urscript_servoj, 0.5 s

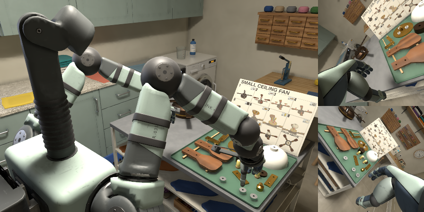R joints 150 -16 -46 124 -48 0 -9, 469 -306 198, 0 0 -100, 100 0 0, 58, tips 13 4 105, 20 73 105, 5 75 105, -9 34 55. L joints 142 -2 34 94 43 -14 16, 576 86 199, 0 0 -100, -96 -29 0, 61, tips 13 -3 105, 18 -76 105, 3 -77 105, -10 -76 102. Torso joints 728. Base. Camera -151 -474 712, 69 59 -42, 64 -77 -1
servoj([2.6149, -0.2800, -0.8105, 2.1581, -0.8364, -0.0014, -0.1581]) # right
rq_move(72) # right
set_thumb([0.013, 0.004, 0.105]) # right
set_index([0.020, 0.073, 0.105]) # right
set_middle([0.005, 0.075, 0.105]) # right
set_ring([-0.009, 0.034, 0.055]) # right
servoj([2.4867, -0.0435, 0.5947, 1.6391, 0.7501, -0.2406, 0.2789]) # left
rq_move(63) # left
set_thumb([0.013, -0.003, 0.105]) # left
set_index([0.018, -0.076, 0.105]) # left
set_middle([0.003, -0.077, 0.105]) # left
set_ring([-0.010, -0.076, 0.102]) # left
set_torso([0.728])
set_base([0.000, 0.000, 0.0000])

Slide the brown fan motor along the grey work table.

servoj([2.6261, -0.2623, -0.3052, 1.9947, -0.3791, 0.0089, 0.1148]) # right
rq_move(101) # right
set_thumb([0.013, 0.011, 0.105]) # right
set_index([0.020, 0.069, 0.105]) # right
set_middle([0.005, 0.069, 0.105]) # right
set_ring([-0.008, 0.034, 0.055]) # right
servoj([2.3775, -0.0777, 0.5446, 1.5841, 0.9054, -0.2664, 0.5373]) # left
rq_move(128) # left
set_thumb([0.014, -0.025, 0.103]) # left
set_index([0.018, -0.067, 0.106]) # left
set_middle([0.003, -0.071, 0.105]) # left
set_ring([-0.010, -0.072, 0.102]) # left
set_base([0.000, 0.000, -0.0001])
